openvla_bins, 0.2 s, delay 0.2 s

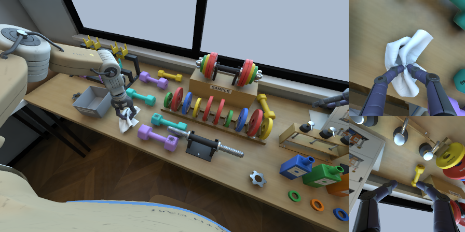R 553 -39 532, -1 24 97, -100 3 -2, 41, tips 0 -29 146, 0 29 147. L -230 9 727, 1 62 79, 99 -10 7, 0, tips 0 6 146, 0 -10 147. Base. Head 18 52. Camera 595, 0 -62 -79

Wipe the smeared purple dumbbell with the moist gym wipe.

128 128 128 128 128 128 85 128 128 128 128 128 128 128 122 121 128 128 128 0 128 128 128 128 128 128 128 128 128 128 128
